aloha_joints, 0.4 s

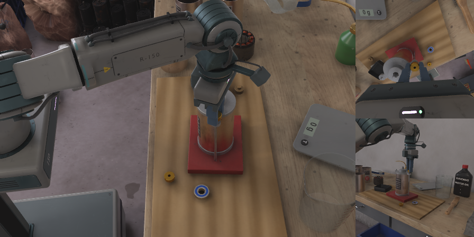R joints 58 52 79 79 -51 88 -134, 595 -170 200, 0 0 -100, -49 -87 0, 23. Torso joints 530. Camera 502 -737 868, 2 65 -76, 99 -10 -6
[1.021, 0.903, 1.379, 1.382, -0.884, 1.542, -2.342, 0.21, 0.530]

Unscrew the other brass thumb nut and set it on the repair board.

[1.007, 0.899, 1.361, 1.326, -0.877, 1.564, -2.330, 0.00, 0.530]
